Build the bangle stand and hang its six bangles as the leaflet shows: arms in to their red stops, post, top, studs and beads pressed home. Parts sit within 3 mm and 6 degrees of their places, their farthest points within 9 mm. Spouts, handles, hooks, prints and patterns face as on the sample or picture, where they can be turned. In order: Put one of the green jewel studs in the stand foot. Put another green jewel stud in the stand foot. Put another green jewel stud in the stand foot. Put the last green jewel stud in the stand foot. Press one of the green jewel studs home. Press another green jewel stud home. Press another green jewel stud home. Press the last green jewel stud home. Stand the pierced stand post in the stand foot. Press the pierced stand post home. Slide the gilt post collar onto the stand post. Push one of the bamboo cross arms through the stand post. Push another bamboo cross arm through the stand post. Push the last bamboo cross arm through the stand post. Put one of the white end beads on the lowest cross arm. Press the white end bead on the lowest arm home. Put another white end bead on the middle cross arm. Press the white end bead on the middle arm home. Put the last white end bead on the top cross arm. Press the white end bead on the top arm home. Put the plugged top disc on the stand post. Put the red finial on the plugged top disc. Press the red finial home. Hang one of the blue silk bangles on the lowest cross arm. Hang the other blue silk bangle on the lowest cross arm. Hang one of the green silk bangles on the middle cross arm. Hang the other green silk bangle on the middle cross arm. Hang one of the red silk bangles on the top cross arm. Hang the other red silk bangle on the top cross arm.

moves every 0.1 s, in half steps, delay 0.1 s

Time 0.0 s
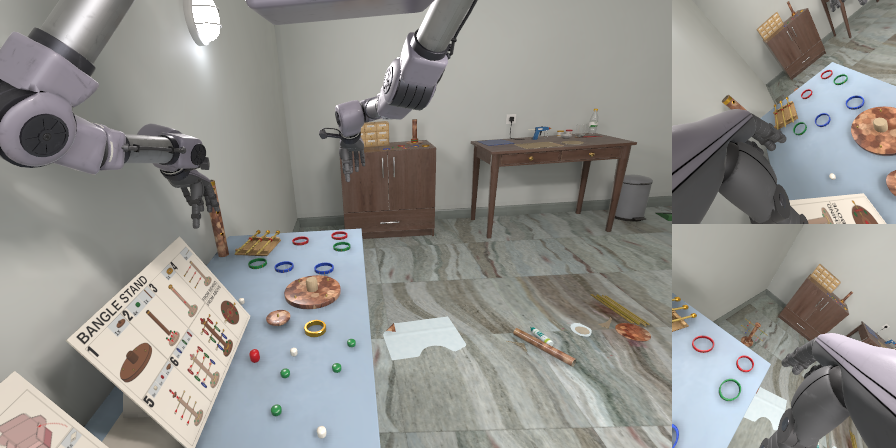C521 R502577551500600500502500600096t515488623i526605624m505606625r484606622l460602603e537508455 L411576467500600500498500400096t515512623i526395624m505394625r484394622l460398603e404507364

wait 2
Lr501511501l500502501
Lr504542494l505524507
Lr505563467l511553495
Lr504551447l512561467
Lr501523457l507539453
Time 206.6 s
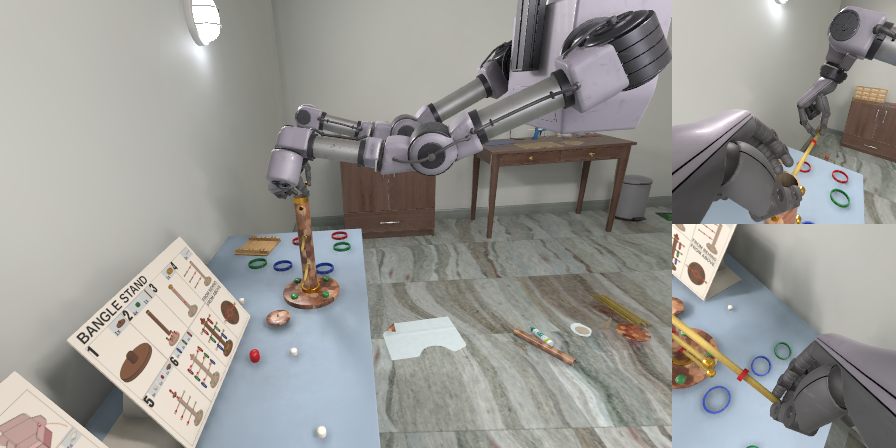C521 R465584555534594500406534492003t515537624i521555625m505554625r488543556l472541550e548544540 L468574501536572560570521432023t516472625i522434625m505434625r489460566l473462560e547540443

Lt497500501
hold
Lm500499502
Lt497501500
hold
R503500497
R504500494 Lt496501499
R503502492
R502502490 Lt496501500
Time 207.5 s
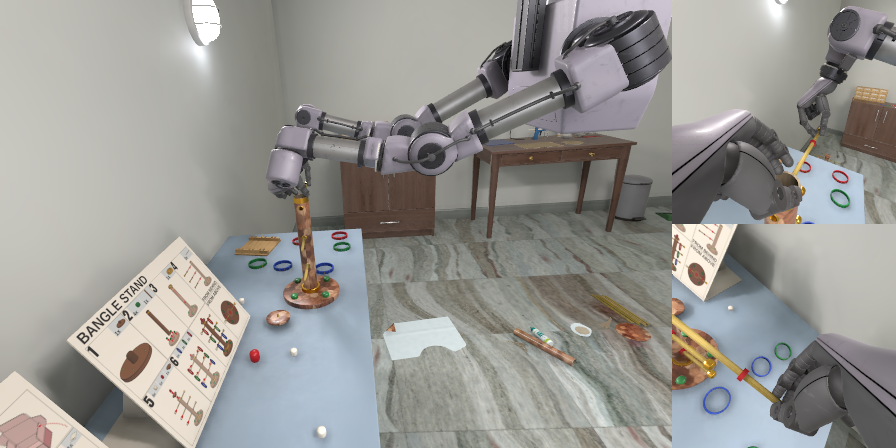C521 R466584554534594500406534492003t515537624i521555625m505554625r488543556l472541550e548544539 L468574501536572560570521432023t516472624i522434625m505435625r489460566l473462560e547540443

R502502488 Lt496501500
R502502490 Lm500498502
hold
R504500498
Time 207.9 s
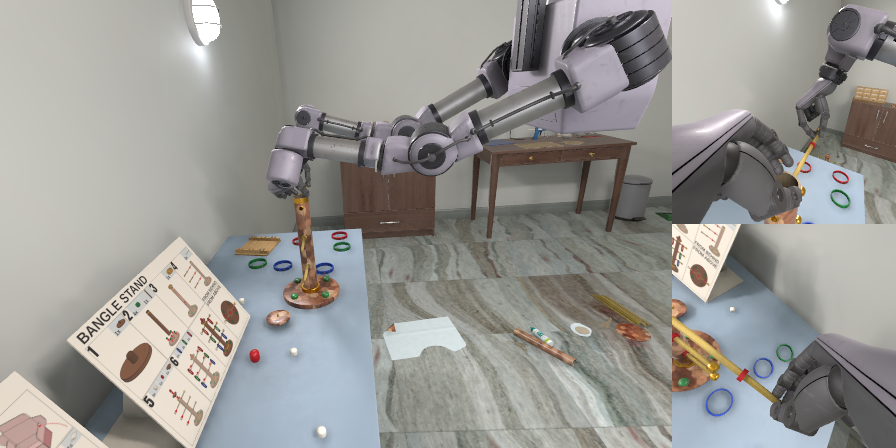C521 R465584552534594500406534492003t515537624i521555625m505554625r488543556l472541550e548545538 L468574501536572560570521432023t516472624i522434625m505435625r489460566l473462560e547540443

hold
Lt495501500
Lm500497502
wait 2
R506502498t501515495
hold
Lm500497502
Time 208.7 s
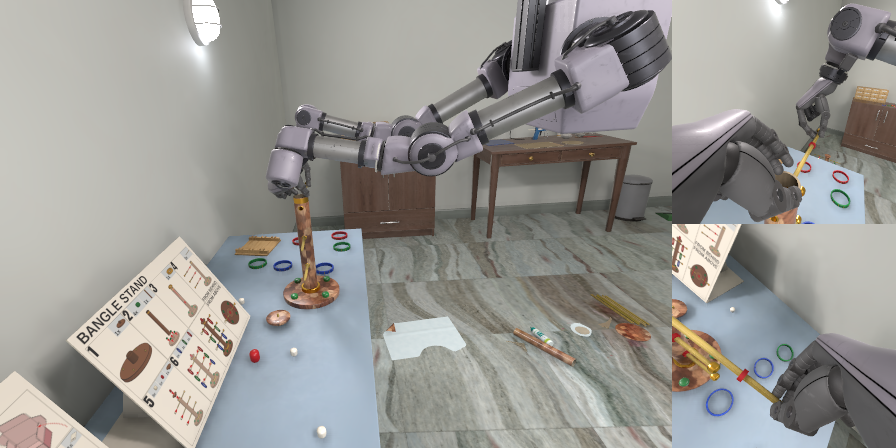C521 R466584552534594500406534492003t515537624i521555625m505554625r488543556l472541550e549545538 L468574501536572560571521432023t516472624i522434625m505435625r489460566l473462560e547540443

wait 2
R503502497t502519493i499490496m500492496 Lt494501500
R502502495t502520492i499489496m500491496 Lm500496502
R502502490t502521492
R505502485
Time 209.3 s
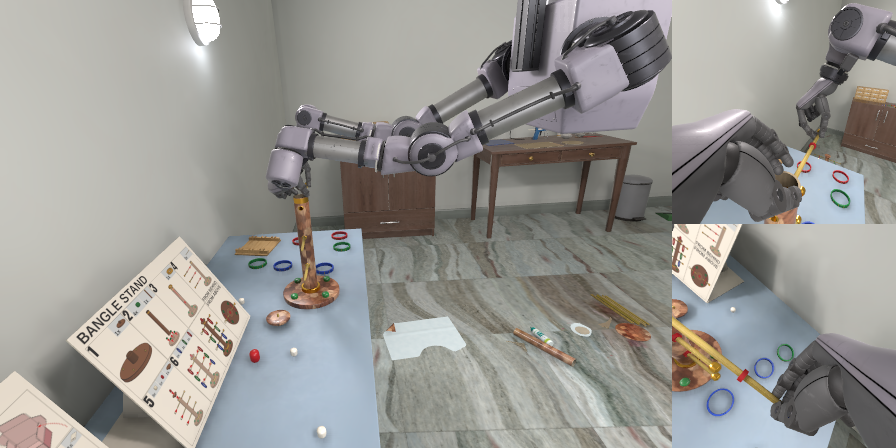C521 R466584552534594500406534492002t514537624i521555625m505554625r488543556l472541550e549545538 L468574501536572560571521432023t515472624i522434625m505434625r489460566l473462560e547540443

R505502481
R503504477
R503502471
R503502462
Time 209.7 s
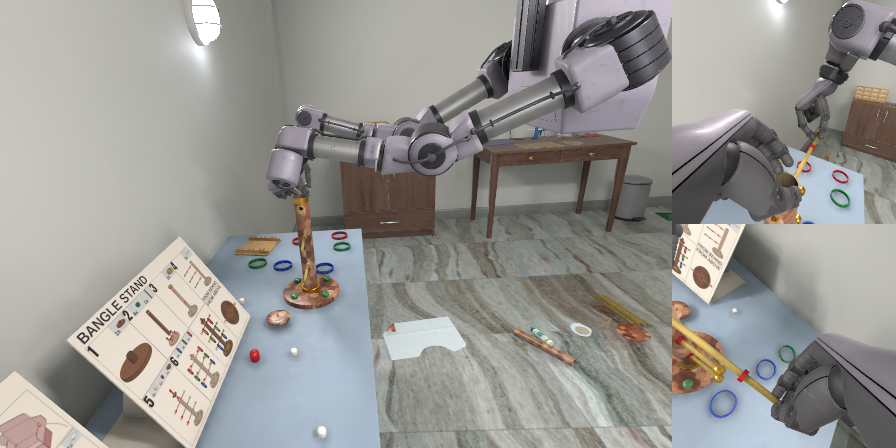C521 R466584548534594500406534493002t514538624i521555625m505554625r488543556l472541550e549546535 L468574501536572560571521432023t515472624i522434625m505434625r489460566l473462560e547540443

R503502451
R502504443 Lm500496503
R503502440
R504502438498500501500 Lt494502500
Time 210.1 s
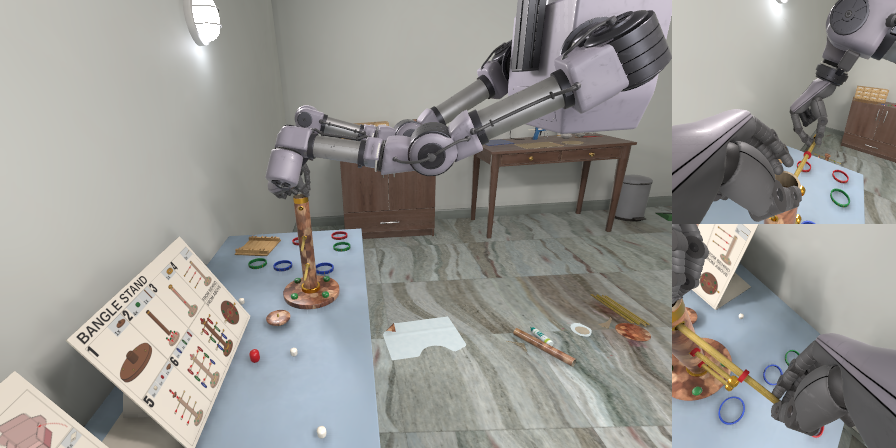C521 R466584539534594500406534492002t514538624i521555625m505554625r488543556l472541550e550547529 L468574501536572560571521432023t515472624i522434625m505434625r489460566l473462560e547540443

R503502440
R504502438t504520492i499489495 Lt493502500
R503502440
R502502449 Lm500495502
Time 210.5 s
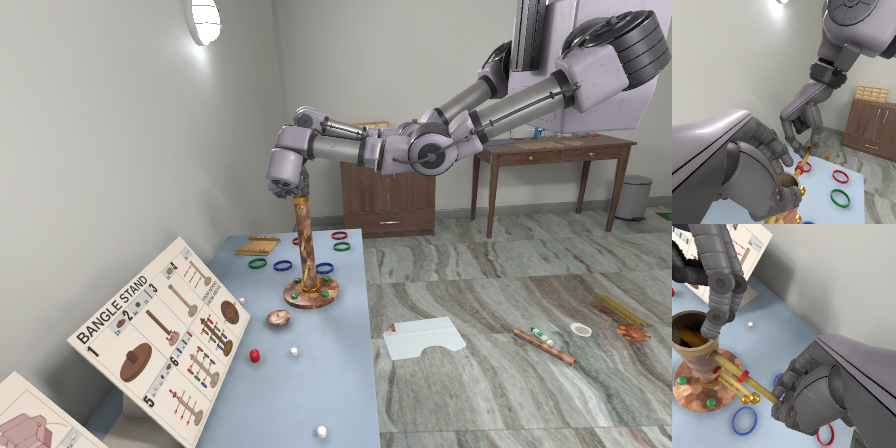C521 R466584527534594500406534493002t514538624i521555625m505554625r488543556l472541550e551547522 L468574501536572560571521432023t515472624i522434625m505435625r489460566l473462560e547540443

R503502460
R504502468
R504502479
R503502486 Lm500495502
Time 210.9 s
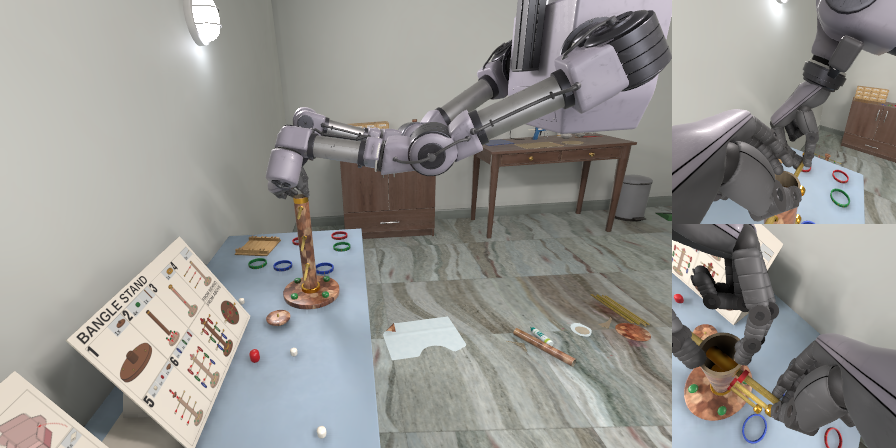C521 R466584521534594500406534493002t514537624i521555625m505554625r488543556l472541550e551547518 L468574501536572560571521432023t515472624i522434625m505434625r489460566l473462560e547540443

R502502490 Lm500495502
Lm500495503
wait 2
R502502495t505521492
R501502497t504516495i499492497m500493497 Lm500494503
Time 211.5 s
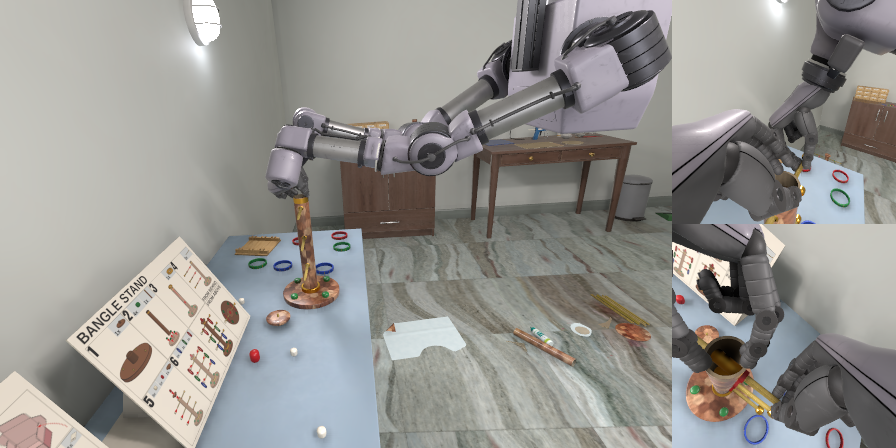C521 R466584520534594500406534493002t514537624i521555625m505554625r488543556l472541550e551547518 L468574501536572560571521432023t515472624i522434625m505435625r489460566l473462560e547540443

Rt501505498i500497499m500498499
Rt499500500i500501500m500501500
R503502497
Rt500500499i500501500m500501500
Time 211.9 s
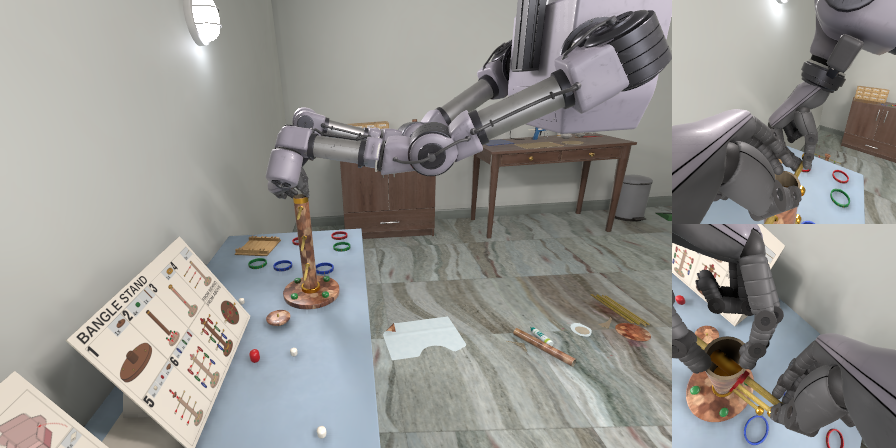C521 R466584520534594500406534492006t513535625i521556625m505555625r488543556l472541550e551547518 L468574501536572560571521432023t515472624i522434625m505434625r489460566l473462560e547540443

Ri500501500m500501500
Rt501498500i500503500m500503500 Lt493503500
Rt501494500i501507500m500508500r500499503l500499502
Rt502493500r500499505l501498505
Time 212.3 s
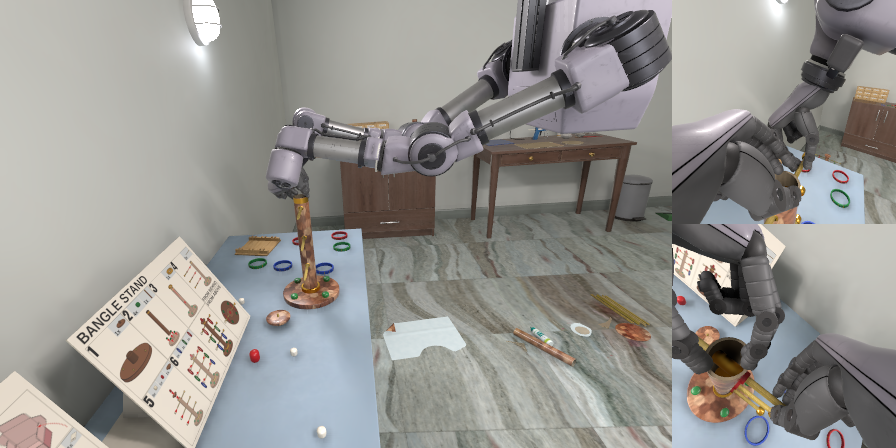C521 R466584520534594500406534492011t514533624i522559625m505559625r488543556l472540551e551547518 L468574501536572560571521432023t515472624i522434625m505434625r489460566l473462560e547540443

Rt501496500r500499505l501498506 Lt493504500
Rt501499500r500499505l501498506
Rt500501500r500499505l500499504
Rr500499504
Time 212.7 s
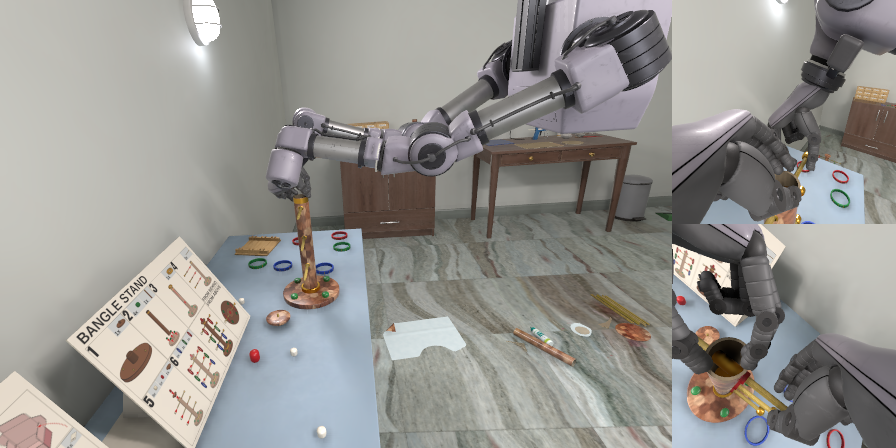C521 R466584520534594500406534492020t515529624i522563625m505564625r489541563l473537558e551547518 L468574501536572560571521432023t515472624i522434625m505434625r489460566l473462560e547540443

Rr500499503l500500501
R502500499l500500501
R500490500
R496482500 Lt492504500
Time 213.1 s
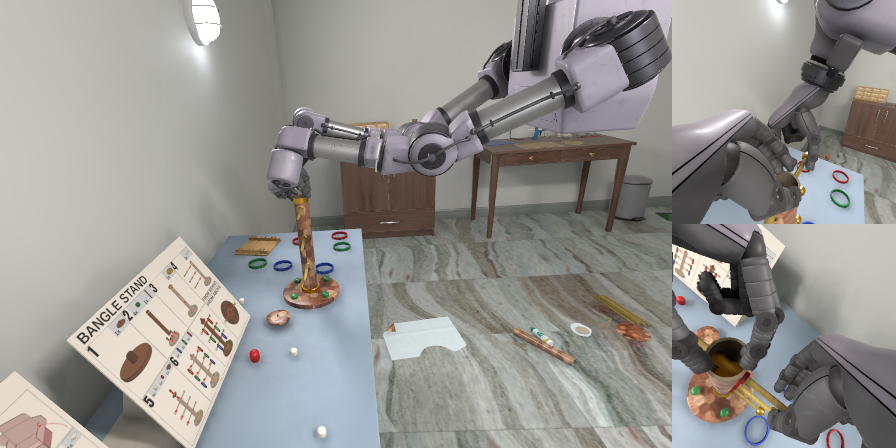C521 R466583520534594500406534492019t515530624i522563625m505564625r489540566l473537559e551546518 L468574501536572560571521432023t515472624i522434625m505434625r489460566l473462560e547540443

R494478500 L506518500
R494480500 L504510500
R498486501 L503496497
L501482491497500499500t493507501i500498500m500492502
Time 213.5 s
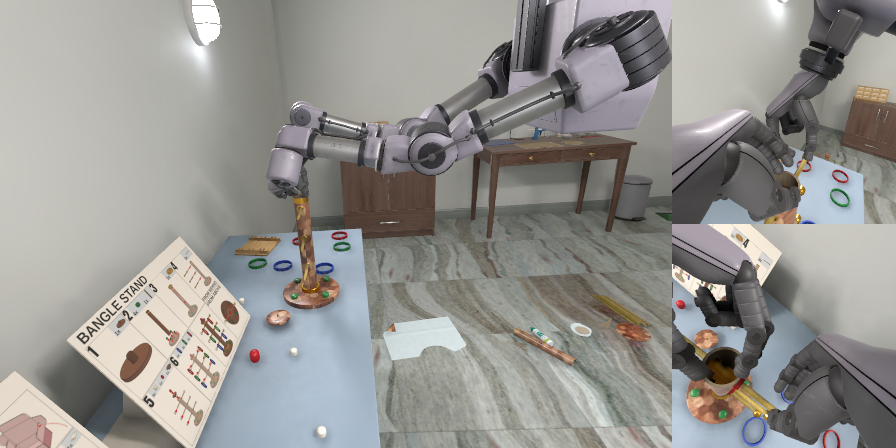C521 R465579520534594500406534492019t515530624i522563625m505564625r489540566l473537560e549543518 L469574500537572559571520432025t511472624i522434625m505432627r489460566l473462560e547540443

L504472468494496500500t496508501i500496500m500492500
L510470441492492501500t504503500m500500498
L516482415487488501500t507499500m500504498
L519494401486486502500t506497499
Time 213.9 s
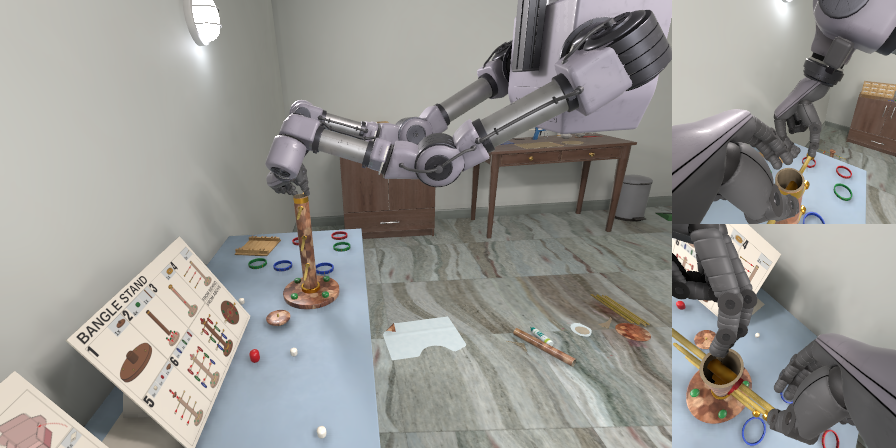C521 R465579520534594500406534492019t515530624i522563625m505564625r489540566l473537560e549543518 L470568489533576557575516435034t512478625i522431625m505428626r489460566l473462560e551549440

L519504396484484503500
L519514396481482501500
L517524397481482501500
L514534401481482501500t501500500
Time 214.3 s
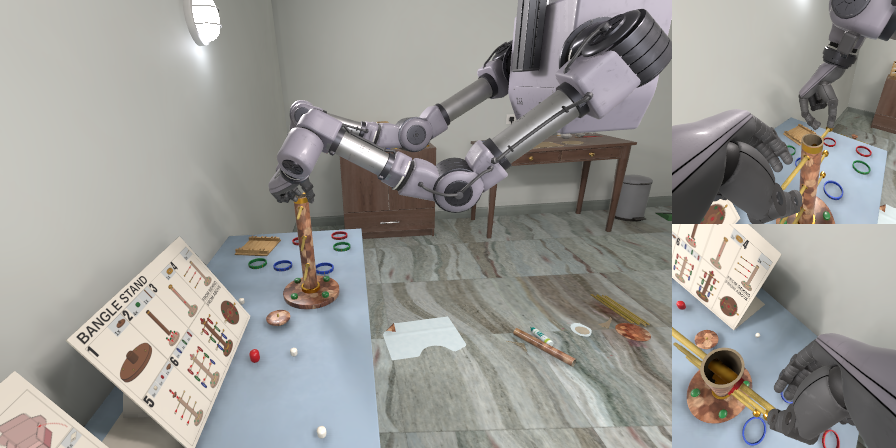C521 R465579520534594500406534492019t515530624i522563625m505564625r489540566l473537560e549543518 L474571466524583550583510444031t514476624i523430625m505430626r489460566l473462560e558560432

L512544406479482502500
L511552408479482502500
L509558414482482503500
L509564414482482503500
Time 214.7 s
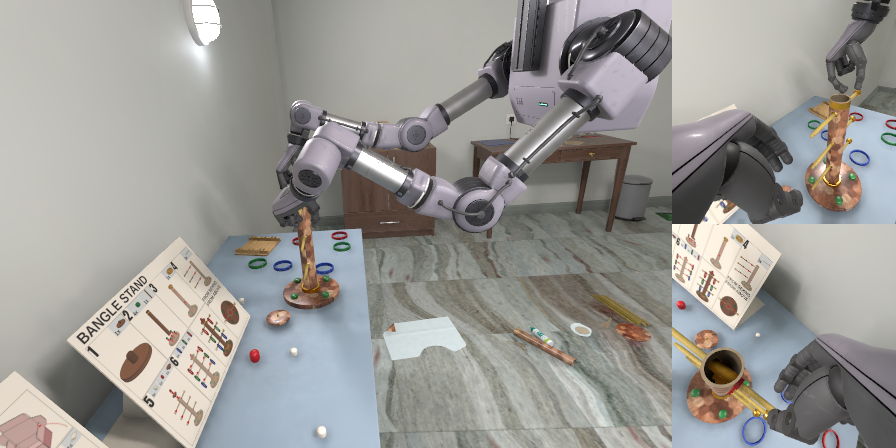C521 R465579520534594500406534492019t515530624i522563625m505564625r489540566l473537560e549543518 L476582446516590540590504456031t515476624i523430625m505430626r489460566l473462560e565568423

L510568420482482503500
L507570423482484503500
L507574423483484501500
L507574423483484501500
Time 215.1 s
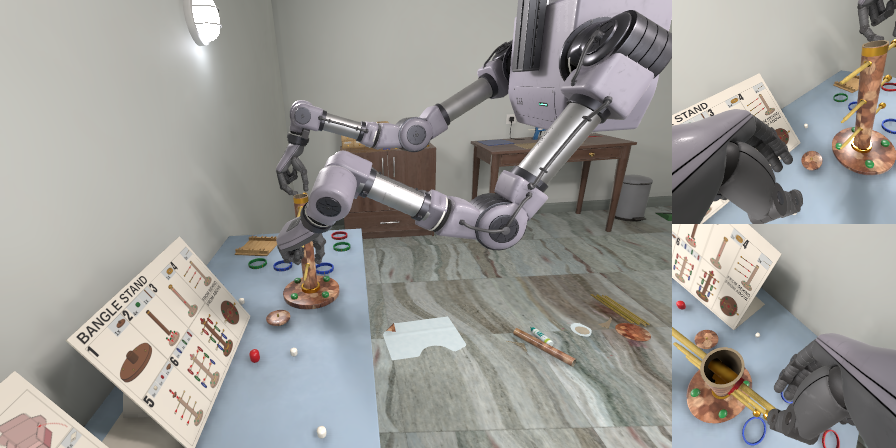C521 R465579520534594500406534492019t515530624i522563625m505564625r489540566l473537560e549543518 L478597429510595530594501467031t515476624i523430625m505430626r489460566l473462560e572573415

L507574425484484503500
L507574425484484504500
L507572425484484503500
L507572423484486503500
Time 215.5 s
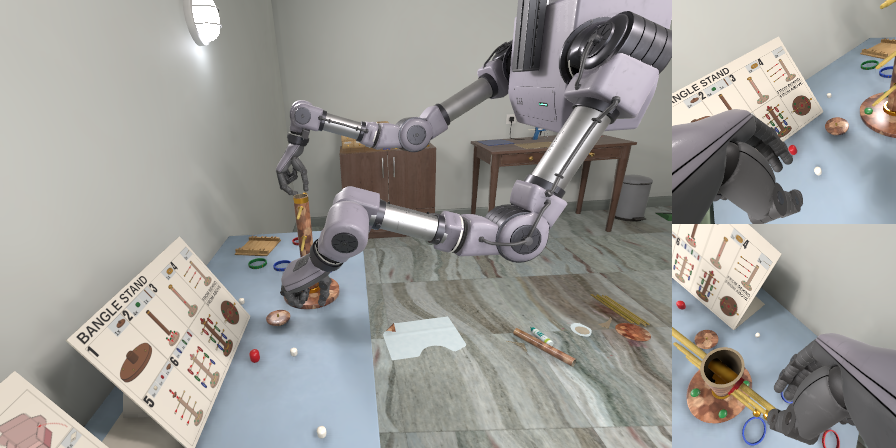C521 R465579520534594500406534492019t515530624i522563625m505564625r489540566l473537560e549543518 L479613412505598520598499478031t515476624i523430625m505430626r489460566l473462560e579576409

L507570423484486503500
L508572421486486502500
L509568418486486504500
L509566418486486504500
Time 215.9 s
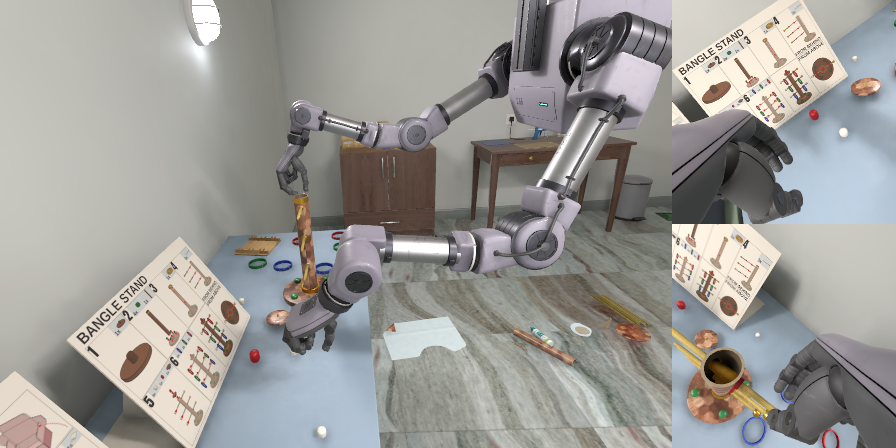C521 R465579520534594500406534492019t515530624i522563625m505564625r489540566l473537560e549543518 L481628394502600510599499488031t515476624i523430625m505430626r489460566l473462560e582577403

L510564420486488504500
L507556425488488503500
L506542441490490502500
L503526462494494500500
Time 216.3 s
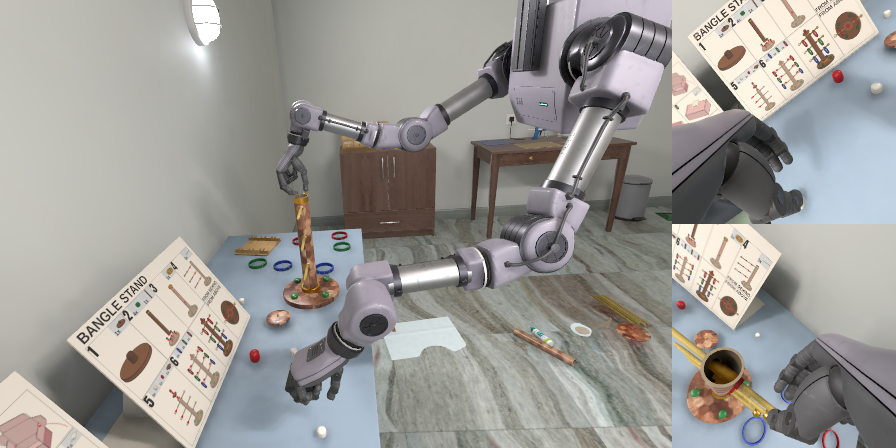C521 R465579520534594500406534492019t515530624i522563625m505564625r489540566l473537560e549543518 L482640378500600502600500497031t515476624i523430625m505430626r489460566l473462560e582576399

L502512484
L500504496
hold
hold
hold
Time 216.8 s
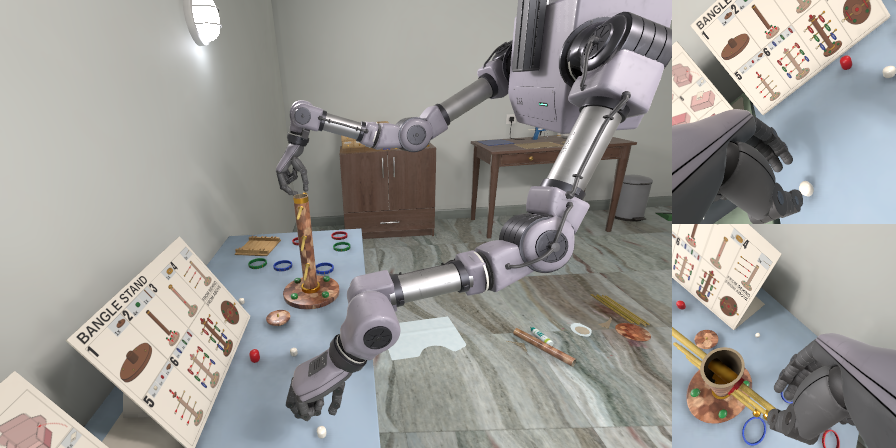C521 R465579520534594500406534492019t515530624i522563625m505564625r489540566l473537560e549543518 L483642376500600500600500498031t515476624i523430625m505430626r489460566l473462560e582575398

hold
R498500501
R496500502
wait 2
R500500500
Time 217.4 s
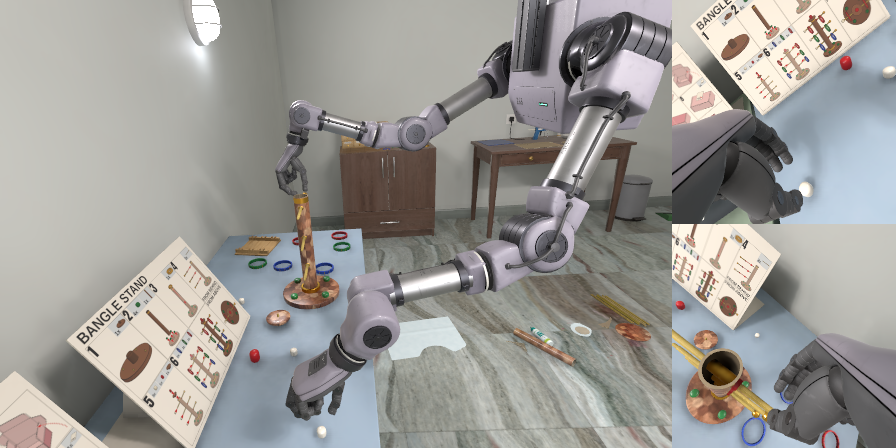C521 R464579520534594500406534492019t515530624i522563625m505564625r489540566l473537560e549543518 L483642376500600500600500498031t515476624i523430625m505430626r489460566l473462560e582575398

hold
L500504500
L500510500
L500520500
L500532500
L500538500498498501500
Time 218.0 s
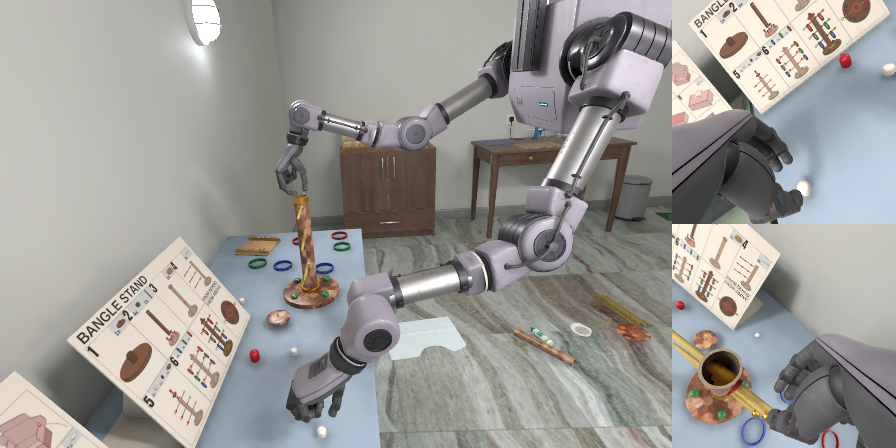C521 R464579520534594500406534492019t515530624i522563625m505564625r489540566l473537560e548543518 L482645376500600501600500498031t515476624i523430625m505430626r489460566l473462560e580574399

L502536499
L501530502
L500524500
L500518500t500498500i500503500m500504499
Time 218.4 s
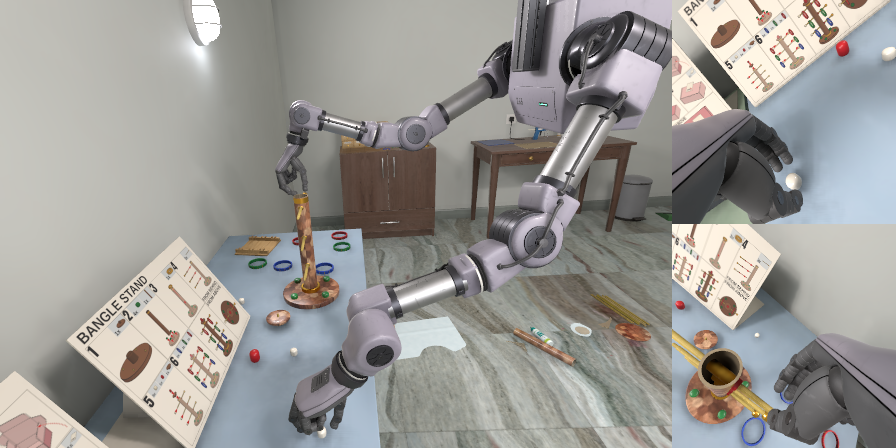C521 R464579520534594500406534492019t515530624i522563625m505564625r489540566l473537560e549543518 L483652376500600500600500499031t515476624i523430625m505430626r489460566l473462560e576573400

L500510500t500496500i500504500m500506499
L500506500i500504500
Lt500496500i500504500m500505500
Lt500497500i500504500m500504500
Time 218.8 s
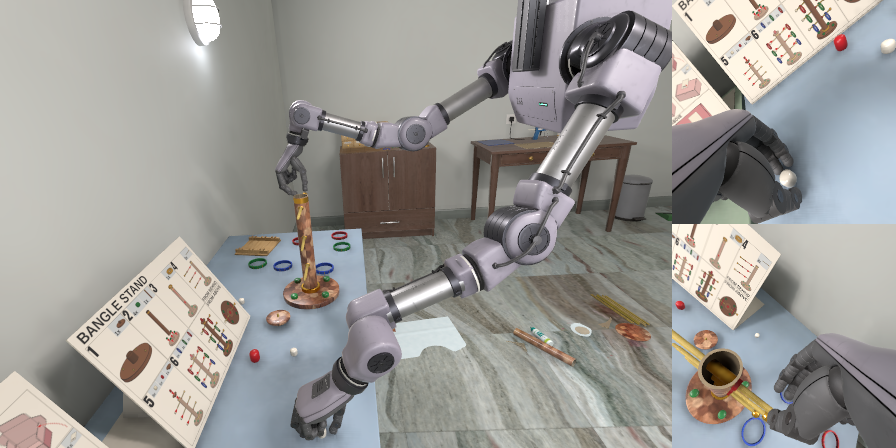C521 R464579520534594500406534492019t515530624i522563625m505564625r489540566l473537560e548543518 L483654376500600500600500499022t515472624i522434625m505436625r489460566l473462560e575572401

Lt500497500i500504500m500504500
Lt500497500i500504500m500504500
Lt500496500i500504500m500504500
Rt504502500i500505501m500501500 Li500504500m500504500
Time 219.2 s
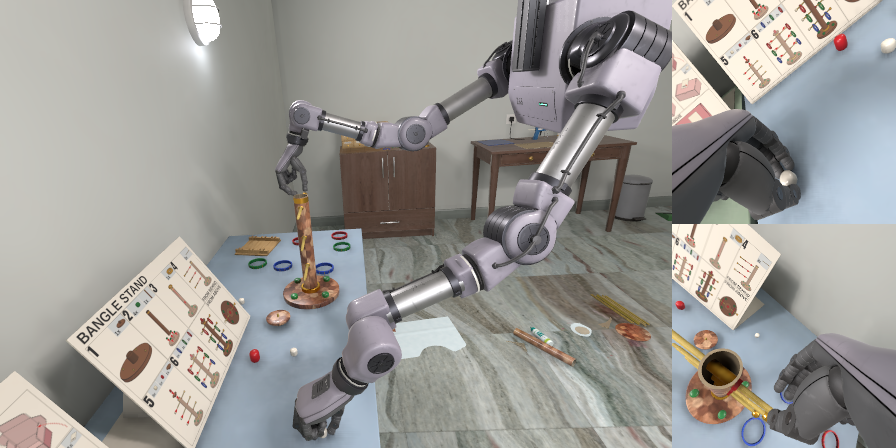C521 R464579520534594500406534492019t515530624i522563625m505564625r489540566l473537560e548543518 L483654376500600500600500499014t515469624i522439625m505441625r489460566l473462560e575572401

Rt528514497i502525501m500512504r500499507l500500501 Lt500501500i500505500m500499500
Rt546532485i505555492m500544503r500508533l501499513 Lt500498499i500501499m500501499
Rt545549469i507565478m500571490r497550553l496522540 Lt500494499i500501499m500502499r500500498l500500498
Rt520556458i505549475m500567479r492594532l487565537 Li500500499r500500497
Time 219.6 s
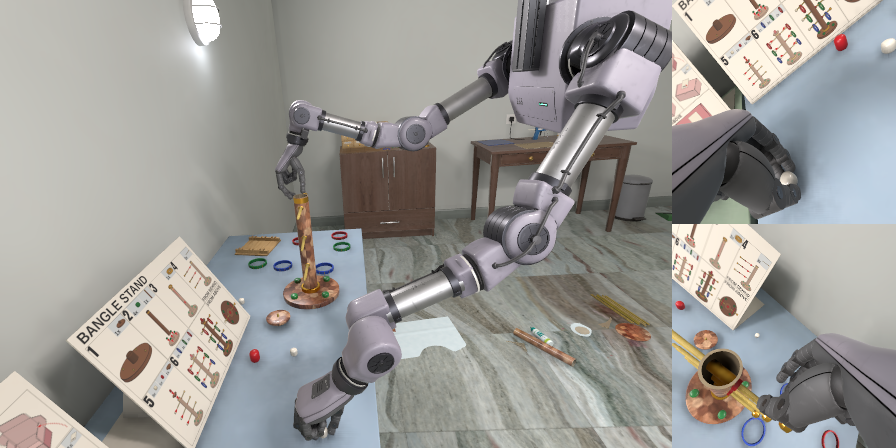C521 R464579520534594500406534492034t553549617i526603624m505592631r489541587l473536568e548543518 L483654376500600500600500499013t515470624i521441625m505441625r489460566l473462560e575572401

Rt497545464i503527480r491595497l483582512 Lr500500497l500500497
Rt487526480i501511490m500516488r494559477l487560489 Lt500496499i500502500r500500497
Rt493509493i501506494m500510490l495524486 Lm500503499r500499498l500500498
Rt494504498i500501498m500508492r499505495l498508493 Lr500499498l500499498
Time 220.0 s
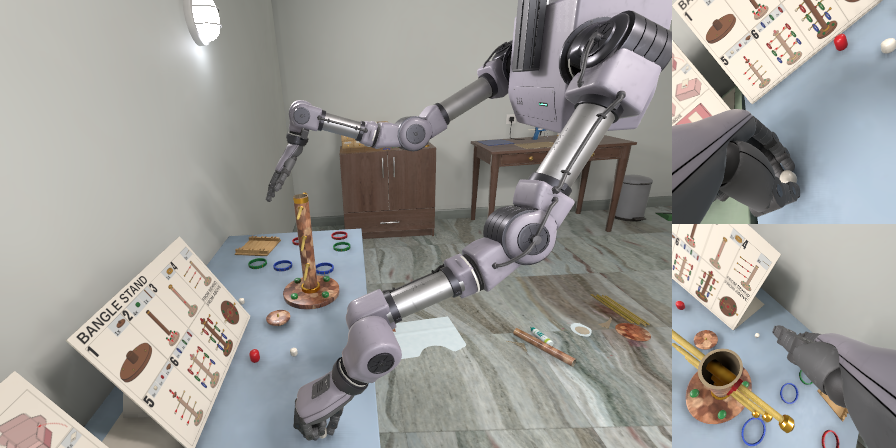C521 R464579520534594500406534492028t560601576i530641600m505647609r480642600l457616591e548543518 L483654376500600500600500499012t515468625i522440625m505441625r489460562l473462557e575572401

Rt496502498i500500499l499505495 Lt501492498i500504499m500505498
Ri500500499 Lt501485495i499507497m500508496r500500499
Ri500499500l500502497 Lt502480492i499509496m500510495r500499498l500499498
Ri500504495l500502498 L500494500t502481493r500499497
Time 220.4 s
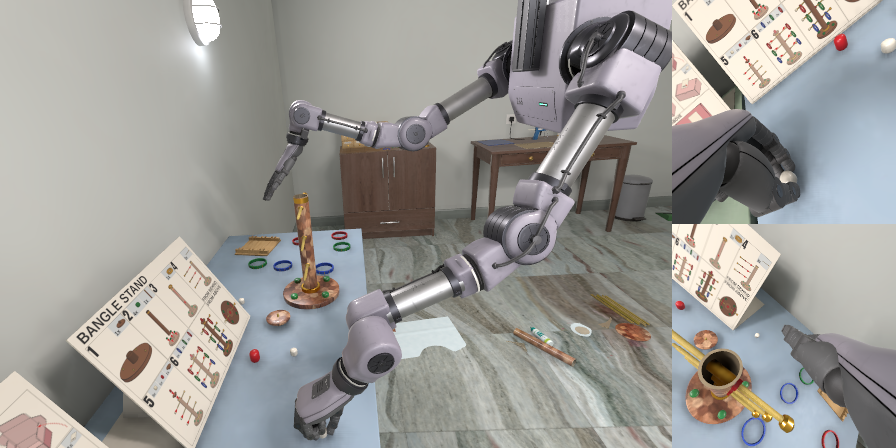C521 R464579520534594500406534492028t555604574i530639602m505653602r480644598l456620588e548543518 L483654376500600500600500499010t515467624i521442625m505442625r488459561l473461555e575572401

L503488503503500501500t502481493i499509497m500510496l500499498
Rt500501500l500502498 L514482513508500503500t501482494r500499497l500499498
Rl500502498 L529478527513498505500
L547480545523496508500
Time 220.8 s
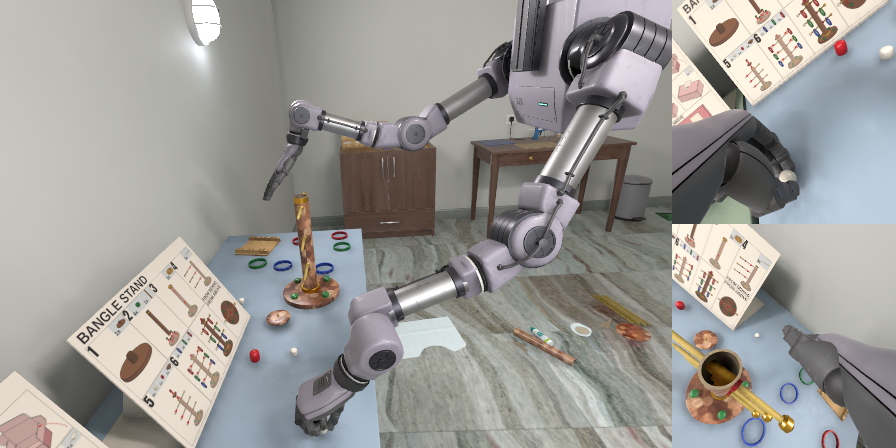C521 R464579520534594500406534492028t556604574i530640601m505654602r480644598l456622585e548543518 L484651378498600503600502499010t516466624i521442625m505442625r488457557l472460552e583576400

L562482559531496511500
Rt501499500i500499500 L569484566534496514500
Ri500503496 L569484566534494514500
Rt500499500 L568486569534494514500
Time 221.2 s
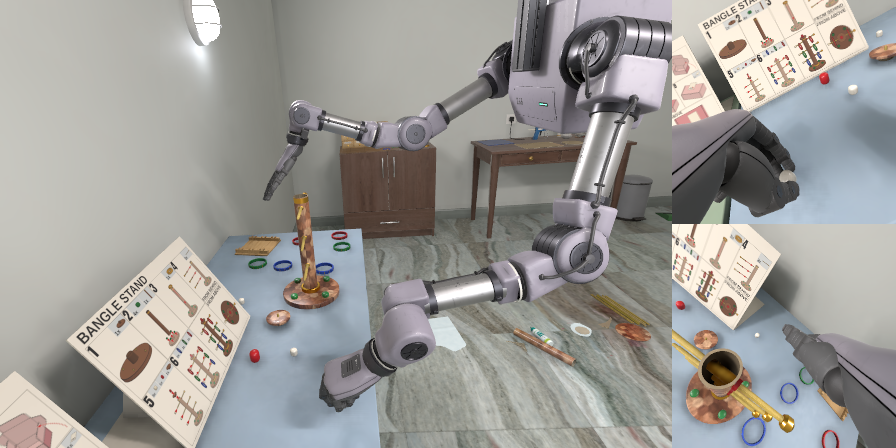C521 R464579520534594500406534492027t555604574i530639602m505654602r480644598l456623585e548543518 L497647391489597524599510504010t515466624i521442625m505442625r488457556l472460552e605584398

L568486569537496515500
L570486568537496515500
Rt499501500 L569486564536494513500
Ri500499500 L568488569536494513500
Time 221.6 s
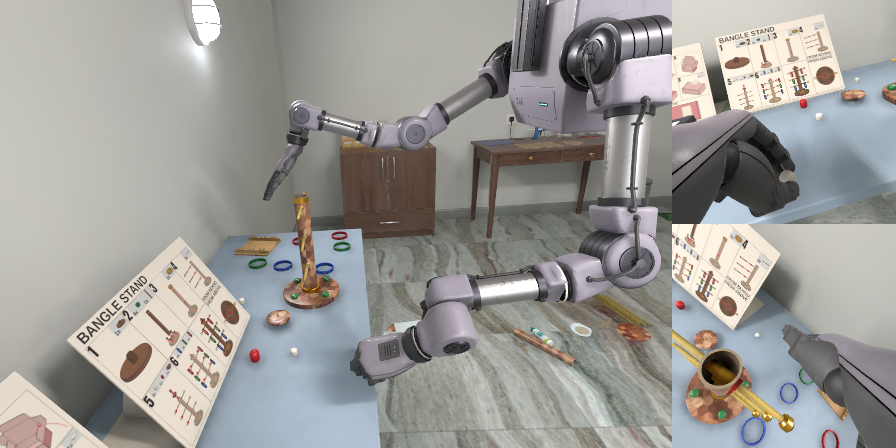C521 R464579520534594500406534492029t555603574i530640601m505654602r480644598l456623585e548543518 L511643407478586546598519511010t515466624i521442625m505442625r488457556l472460552e625585398

R500500500i500503496 L568488569534496514500
Rt501500500 L567488567534496514500
Rt501500500 L568488569537496515500
L569488571537496515500
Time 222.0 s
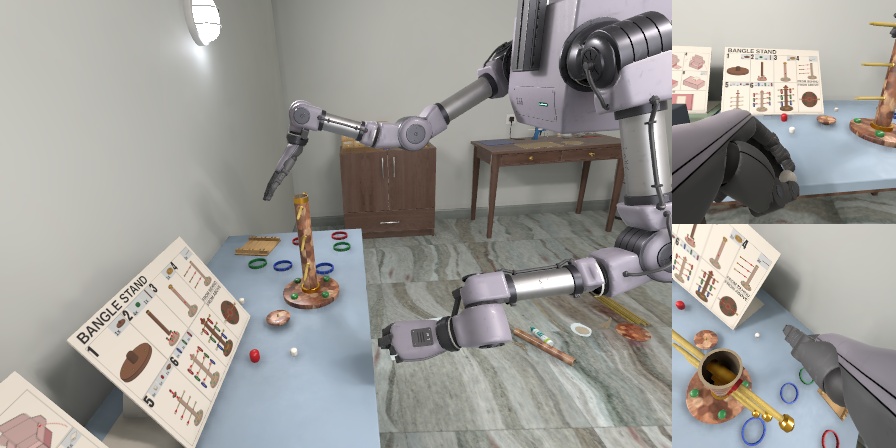C521 R464579520534594500406534492028t555604574i530640601m505654602r480644598l456623585e548543518 L525640422468569565595525520010t515466624i521442625m505442625r488457556l472460552e641583401

Ri500499500 L569488571534496514500
Rt501499500i500503496 L568488569534496514500
L569488571536496513500
Rt499500500 L566488568536496513500m500511495l500500499
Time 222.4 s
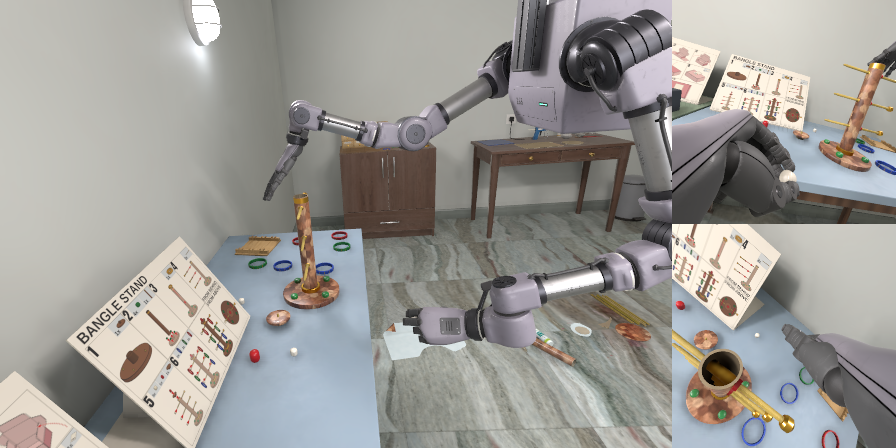C521 R464579520534594500406534492028t556604574i530639602m505654602r480644598l456623585e548543518 L540637438459548578591528531010t515466624i521442625m505442625r488457556l472460552e652580402

Rt499500500 L566488570534496514500
L566488570535496516500
Ri500499500 L566488570535496516500
Ri500503496 L564490569532496515500
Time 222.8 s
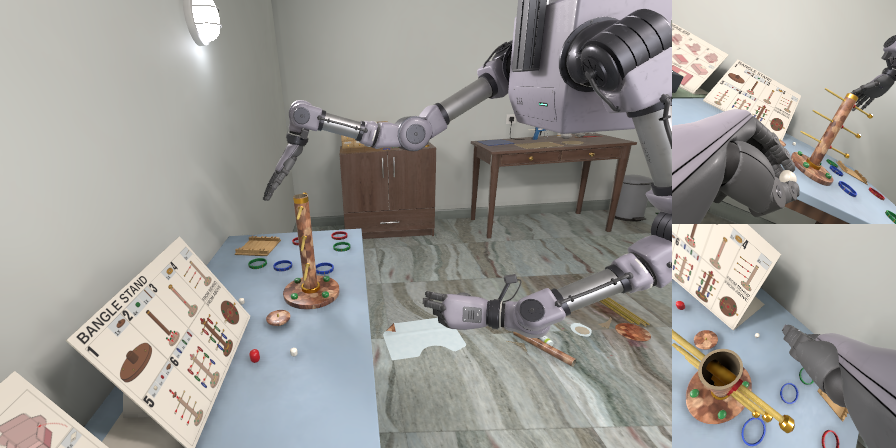C521 R465579520534594500406534492029t555604574i530641601m505654602r480644598l456623585e548543518 L554633453452522585587528541010t515467624i521442625m505443625r488457556l472460551e658579411

L560492564530496514500
L544494547524498510500
L527496528515500505500
Ri500499500 L509498511
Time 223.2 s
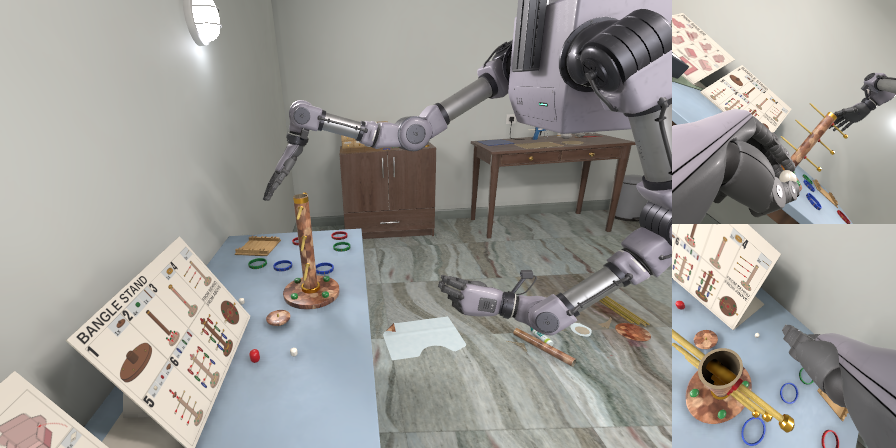C521 R465579520534594500406534492029t555604574i530641600m505654602r480644598l456623585e548543518 L565630465448502586583526549010t515467624i521442625m505443625r488457556l472460551e660579421

Ri500503497 L503500503501502502500
hold
hold
Ri500500499 B501500499
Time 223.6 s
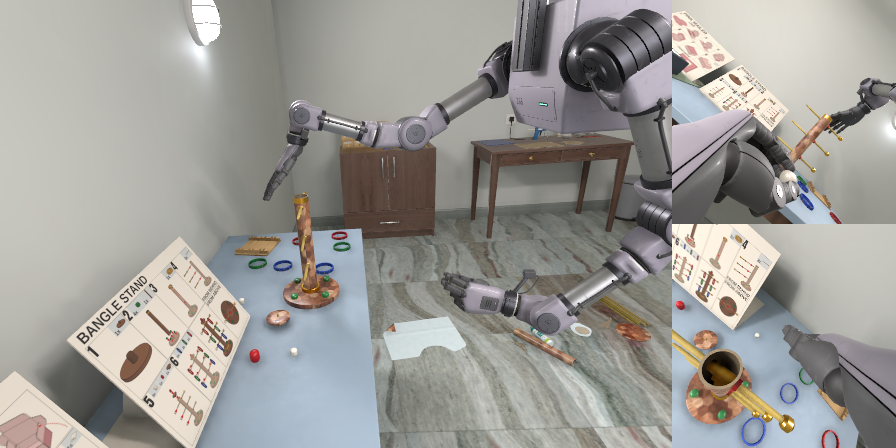C521 R464579520534594500406534492029t555604574i530642599m505654602r480644598l456623585e548543518 L566630466449500586583526549010t515467624i521442625m505443625r488457556l472460551e660579421

Ri500500499 B505503496
L498500501 B512508491
Ri500503496 B520514484
B527519477
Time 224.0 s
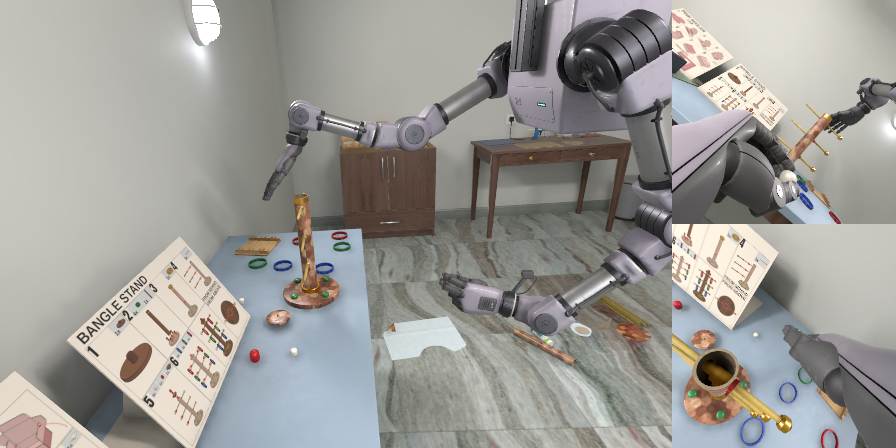C521 R462579521534594499406534494028t555604574i530640601m505654602r480644598l456623585e545543518 L562630466451500587584526548010t515467624i521442625m505443625r488457556l472460551e654579418

B534524471
B541528465
B547531461
B551533458
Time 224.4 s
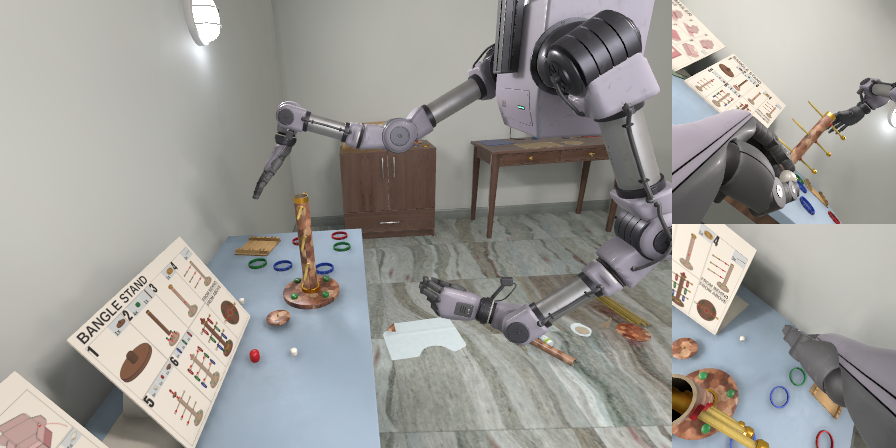C521 R451579526534594496406534503028t555604574i530640601m505654602r480644598l456623585e532543515 L546630462459501591588526540010t515467624i521442625m505443625r488457556l472460551e631579405

B555536454
B558538452
B559539451
B558538452
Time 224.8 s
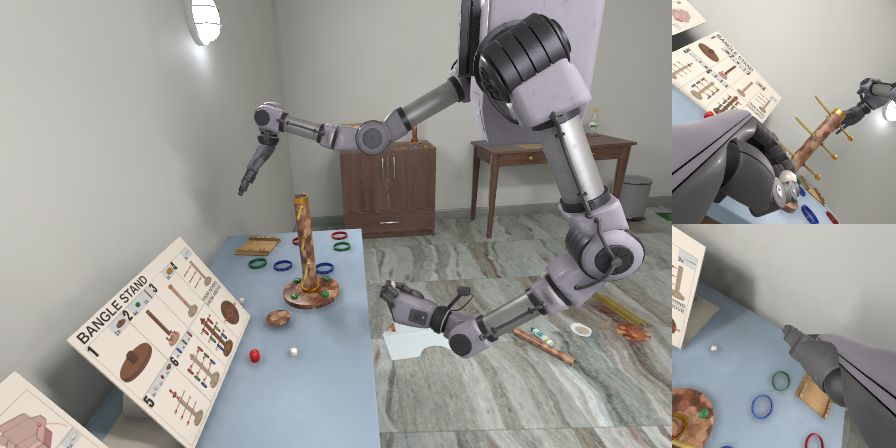C521 R435579536533594491407534515028t555604574i530640601m505654602r480644598l456623585e514543514 L519630459472500596593526527010t515467624i521442625m505443625r488457556l472460551e596579391

B558538451
B554536454
B550533458
B547531461
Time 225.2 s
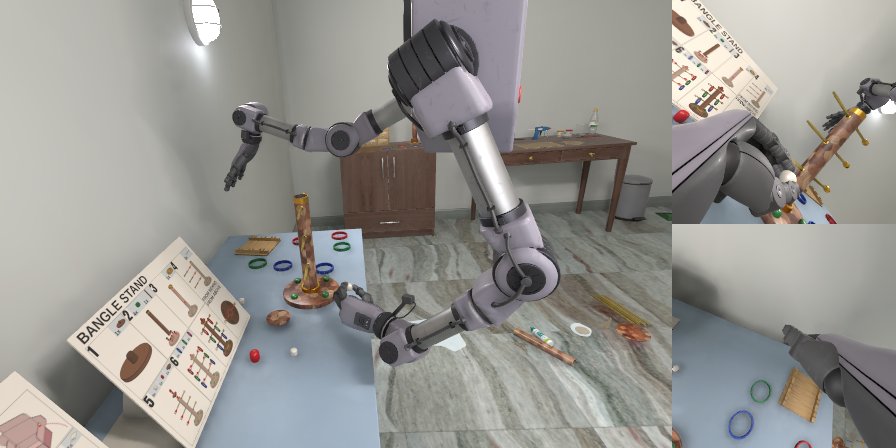C521 R420578549531594487410534528028t555604574i530640601m505654602r480644598l456623585e495543516 L493630460486500599595526514010t515467624i521442625m505443625r488457556l472460551e560579383

B543528465
B537525469
B529520475
B521515482
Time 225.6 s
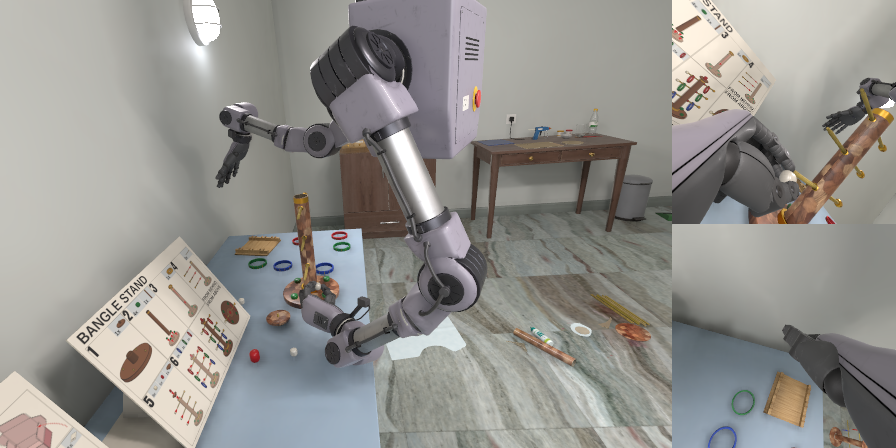C521 R410578559530594483414534537028t555604574i530640601m505654602r480644598l456623585e483543518 L474630464496500600596526504010t515467624i521442625m505443625r488457556l472460551e534579380

Ri500499500 B513509489
Ri500503496
Lm500512494
hold
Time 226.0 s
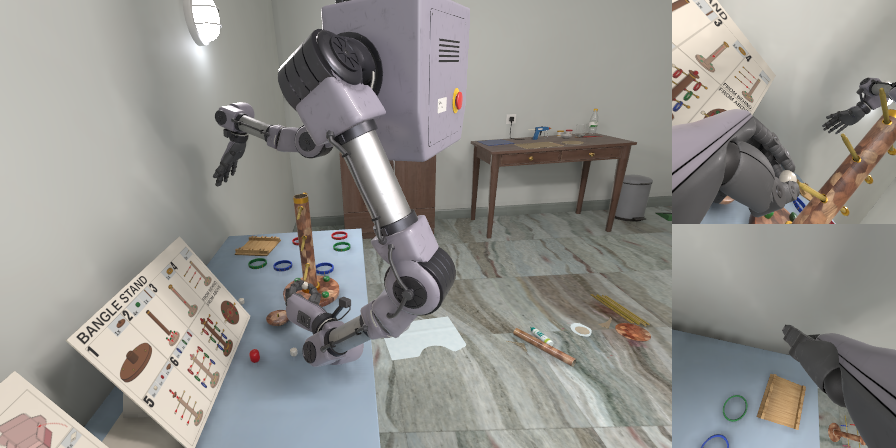C521 R408578562529594483415534540028t555604574i530639602m505654602r480644598l456623585e481543519 L469630465499500600596526501010t515467624i521442625m505443625r488457556l472460551e529579379

hold
hold
hold
Ri500499500
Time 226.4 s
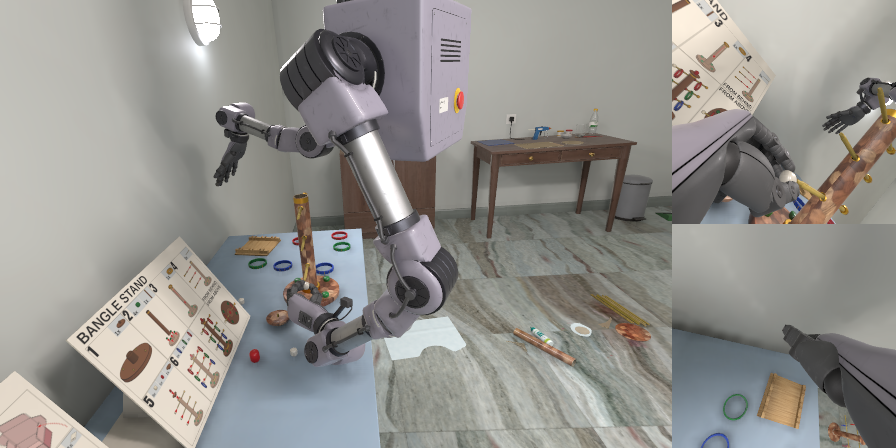C521 R408579562529594483415534540029t555604574i530640601m505654602r480644598l456623585e481543519 L469630465498500600597526501010t515467624i521442625m505443625r488457556l472460551e529579379

Ri500503496
hold
hold
R507506495497500503500
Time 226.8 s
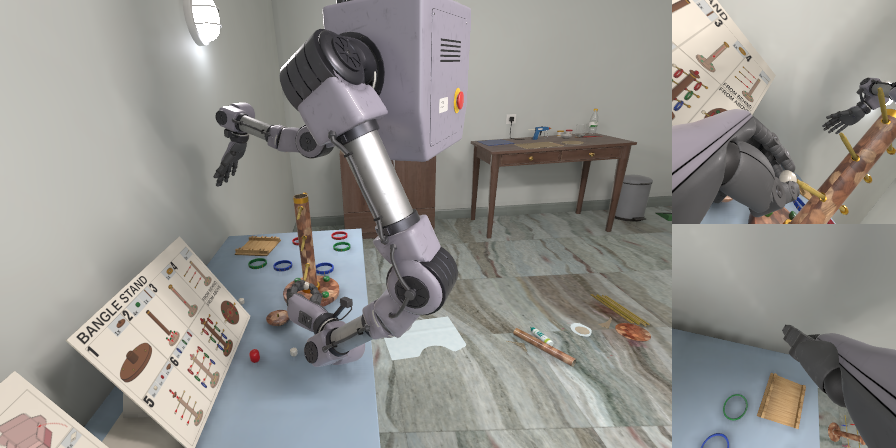C521 R408579562529594483415534540028t555604574i530640601m505654602r480644598l456623585e481543519 L469630465498500600597526501010t515467624i521442625m505443625r488457556l472460551e529579379

R513512490492502506500i500499500
R525524483483504511500i500503496
R536532476477506516500
R544540471472508521500
